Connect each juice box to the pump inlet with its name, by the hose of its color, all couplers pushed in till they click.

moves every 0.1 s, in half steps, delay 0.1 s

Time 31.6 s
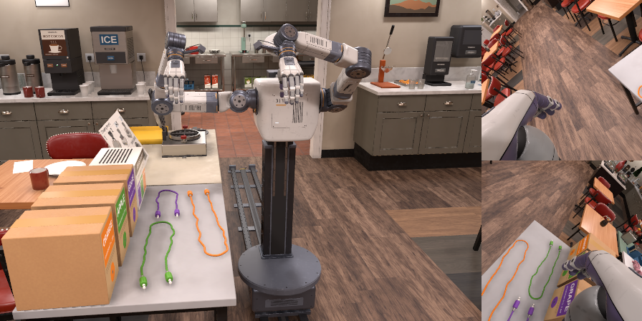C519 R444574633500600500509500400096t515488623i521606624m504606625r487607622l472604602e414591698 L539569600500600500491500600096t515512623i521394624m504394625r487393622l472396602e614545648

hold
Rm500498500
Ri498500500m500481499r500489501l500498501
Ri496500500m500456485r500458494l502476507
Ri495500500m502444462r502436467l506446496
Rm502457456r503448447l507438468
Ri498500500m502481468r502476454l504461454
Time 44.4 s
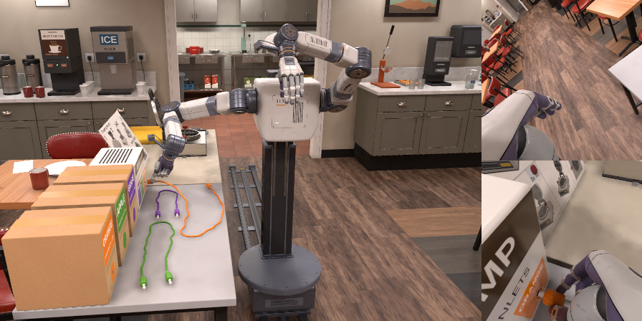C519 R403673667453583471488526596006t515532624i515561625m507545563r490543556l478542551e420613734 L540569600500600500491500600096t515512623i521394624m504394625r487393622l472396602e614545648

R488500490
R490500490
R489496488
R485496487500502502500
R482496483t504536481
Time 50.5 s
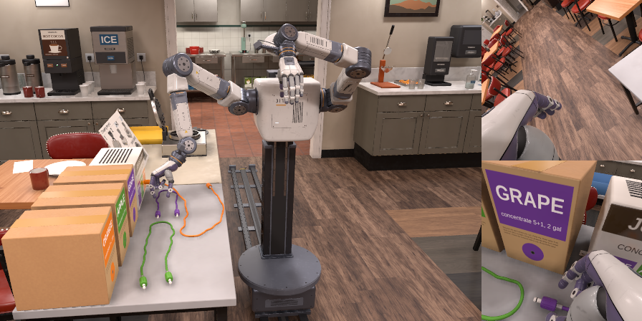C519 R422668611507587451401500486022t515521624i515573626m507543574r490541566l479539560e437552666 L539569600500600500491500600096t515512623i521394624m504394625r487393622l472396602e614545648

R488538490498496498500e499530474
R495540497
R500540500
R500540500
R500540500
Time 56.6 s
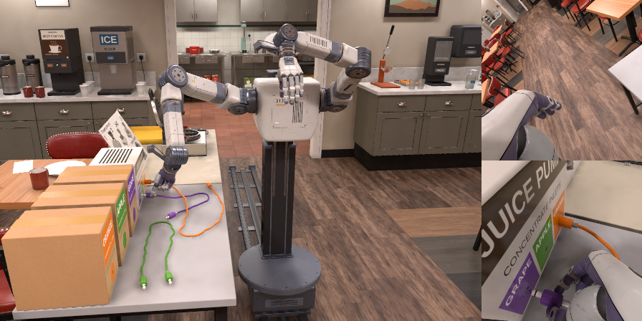C519 R411674630452584473491526596007t518530624i518559626m507545563r490543556l478542551e432563664 L540569600500600500491500600096t515512623i521394624m504394625r487393622l472396602e614545648

Re505496495
hold
hold
hold
hold
hold
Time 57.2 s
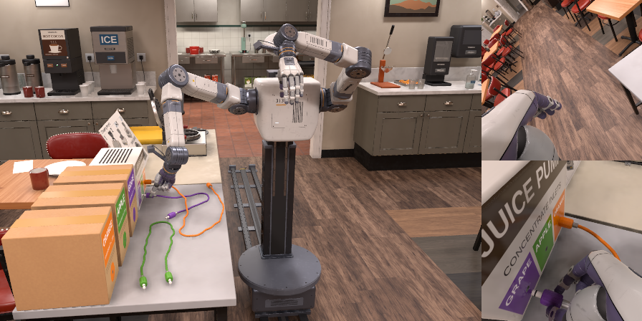C519 R411674630452584473491526596007t518530624i518559626m507545563r490543556l478542551e433562663 L539569600500600500491500600096t515512623i521394624m504394625r487393622l472396602e614545648

hold
hold
R498502500500502500500
R496504501500504500500
R490504500
R487500498500502498500
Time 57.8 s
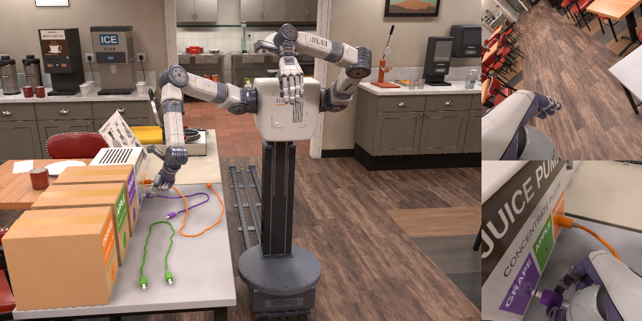C519 R410674630452584473492526596007t518530624i518559626m507545563r490543556l478542551e433563663 L539569600500600500491500600096t515512623i521394624m504394625r487393622l472396602e614545648

R486500501
R488500500
hold
hold
hold
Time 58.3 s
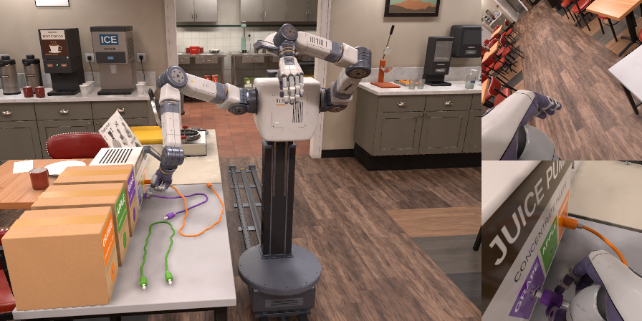C519 R408674630452584474493526596007t518530624i518559626m507545563r490543556l478542551e432564665 L539569600500600500491500600096t515512623i521394624m504394625r487393622l472396602e614545648

hold
R500496500t504531487i504471486r500500501
Rt505539480i506463478
R498496500t505540480i507462478
Rt505540480
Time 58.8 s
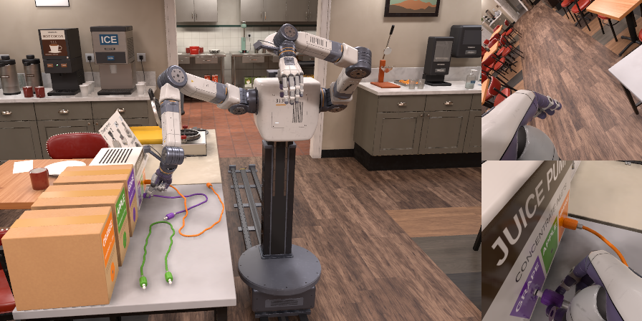C519 R408674630452584474493526596006t518531624i516559625m507545563r490543556l478542551e432563665 L539569600500600500491500600096t515512623i521394624m504394625r487393622l472396602e614545648

R496500501r500500499
R492500500i509461478
R489500498
R489498496
R489500494
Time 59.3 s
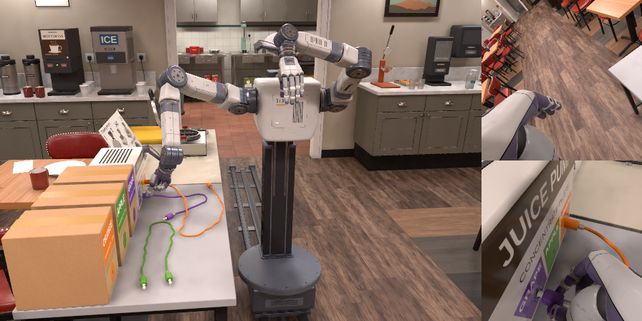C519 R407674630453584474493526596005t518532624i515560626m507545563r490543556l478542551e431564665 L540569600500600500491500600096t515512623i521394624m504394625r487393622l472396602e614545648

R488500492t504538481i509460477
R488500490
R490498490498502500500
R485498487
R480498484500502500500
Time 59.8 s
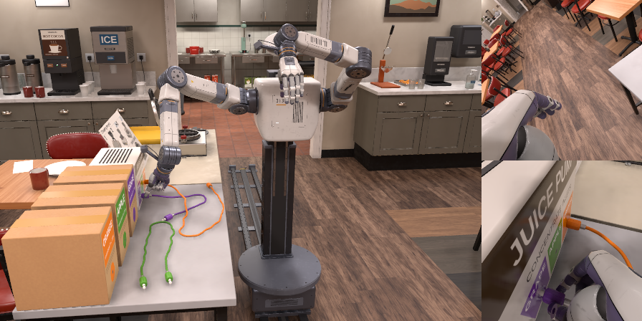C519 R406673629452584474494526596005t517534623i515562626m507545563r490543556l478542551e431564665 L540569600500600500491500600096t515512623i521394624m504394625r487393622l472396602e614545648

R476498482500502500500t505534483i510457476
R474498483498502502500t504533482i510454475
R477500486
R477500486t507529484i510451473
R479500488t508527486i511450474
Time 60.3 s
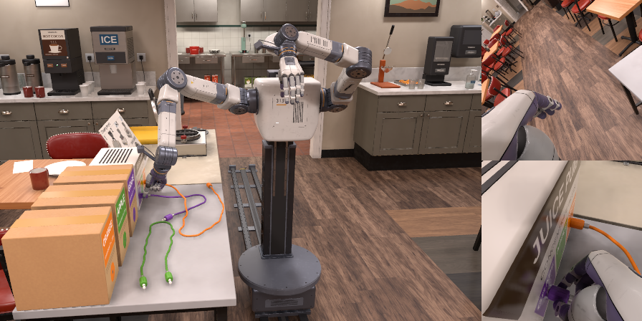C519 R403673627452584476497526597001t512541621i514569627m507545563r490543556l478542551e431566665 L540569600500600500491500600096t515512623i521394624m504394625r487393622l472396602e614545648

R481498487t509525487i511449473
Rt508527485i511449474
hold
R484500489498498502500
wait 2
R497500495
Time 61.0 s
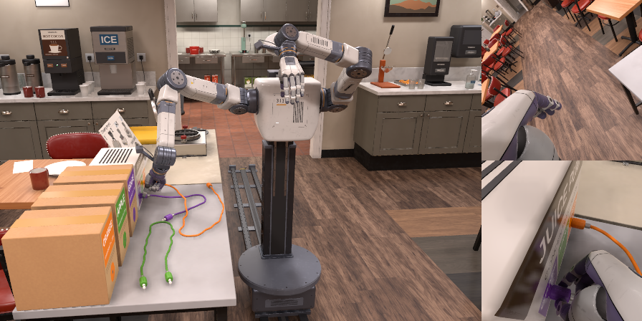C519 R402673627452585476497526597000t511543620i514571627m507545563r490543556l478542551e431566665 L540569600500600500491500600096t515512623i521394624m504394625r487393622l472396602e614545648

R506500501
R508500500
hold
hold
hold
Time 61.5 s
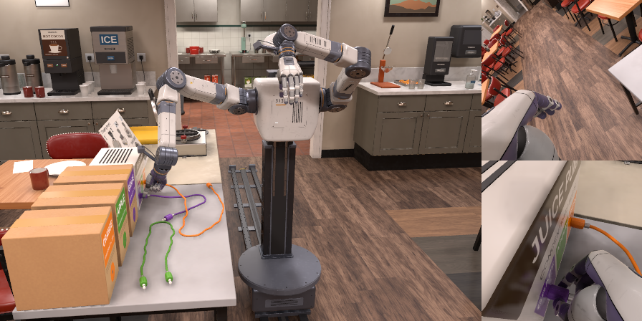C519 R403673627452584475496526596001t514542621i514570627m507545563r490543556l478542551e431565665 L539569600500600500491500600096t515512623i521394624m504394625r487393622l472396602e614545648

hold
R501500504t502515494i504472492 L520500516
R500502508t499500500i500499500 L540500537
R500502510t500498500i500503500 L563498559e575478528
R500502512500500502500t501498499i500506499e504494499 L575498570e588474539
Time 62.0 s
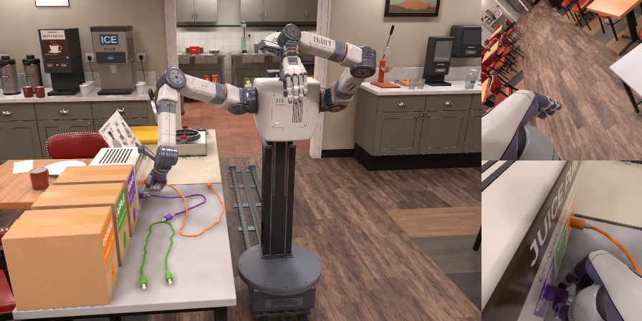C519 R403673628452584475496526596005t513538622i514570627m507545563r490543556l478542551e430565666 L546569606500600500491500600096t515512623i521394624m504394625r487393622l472396602e623543650

R506488511t501489501i500509499m500500502r500499502l500499501 L581498578
R514472509t502486502i501504499m500500506r500497503l501498505 L581500580
R522454506t502485502i501500499r500498506l500499504 L583500579e589490547
R527444505t501492501i500496499m500500506r500499504l501498504 L581498578e586484560
R527446505t500498501i500497500m499499505l500499504 L568498566e570490553
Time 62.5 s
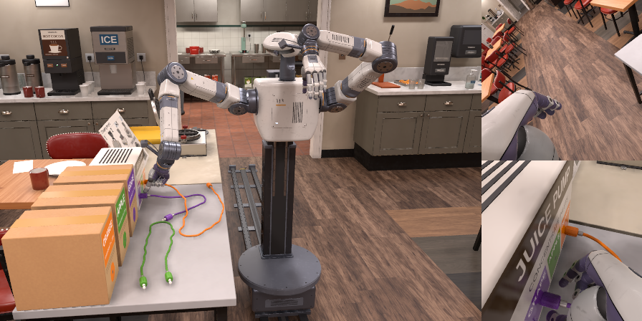C519 R406667630451584475495526596023t515522624i515575626m507545568r490540560l478540555e431561668 L565569624500600500491500600096t515512623i521394624m504394625r487393622l472396602e642541659

R523458503m499499505r500500502l501499504 L551500549
R510478500r500500502l500501503 L527500525
R502494498m500500502r500500502l501500502
Rr500500502
Rr500500502
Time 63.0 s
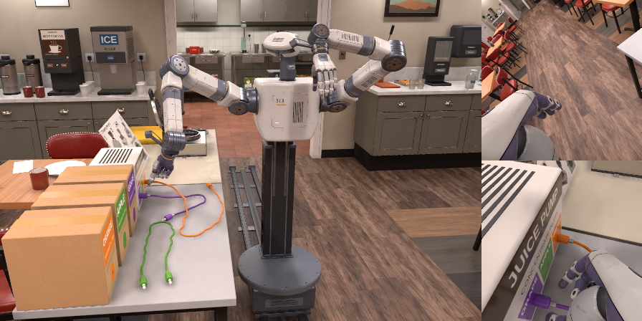C519 R410659631451584475495526596022t515522625i515573626m506543574r490540564l479539559e433554671 L574569633500600500491500600096t515512623i521394624m504394625r487393622l472396602e653540667

Rr500500502
B502500503
B506500512
B513500526
B521500539
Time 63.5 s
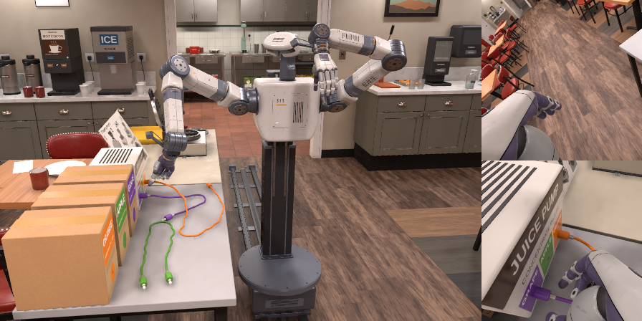C519 R412659626452584474493526596022t515522625i515573626m506543574r490540566l479539560e434554668 L576569633500600500489500599096t515512623i521394624m504394625r487393622l472396602e654540668

B527499551
B531498559
B535496567
B538494572
B539492574
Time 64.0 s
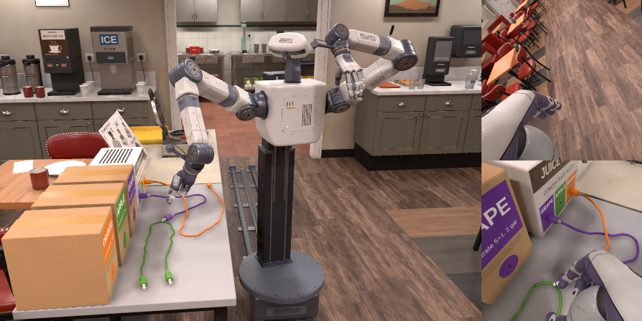C519 R440659581458584464472526592022t515522625i515573626m506543574r490540566l479539560e450554630 L599569623500600500467500595096t515512623i521394624m504394625r487393622l472396602e666540674

B538489572
B536488570
B531488564
B526488556
B521489545
